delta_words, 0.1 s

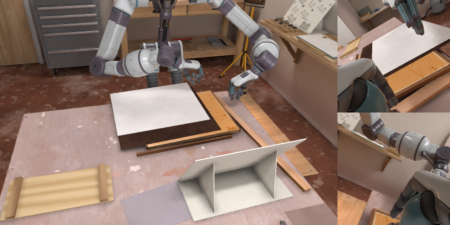R 168 787 1444, 30 94 14, 95 -31 9, 2, tips 21 42 153, 24 74 155, 9 54 93. L 378 827 1336, -5 100 5, 95 3 30, 1, tips 21 -42 153, 24 -74 155, 9 -54 93. Base. Camera 1678, 1 57 82, 100 -2 0

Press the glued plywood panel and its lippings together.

R down 1 near 1 tipaway 0 open 1t500500500i500500500m500500500 L left 5 down 6 away 28 tipaway 0 close 1t500500500i500500500m500500500
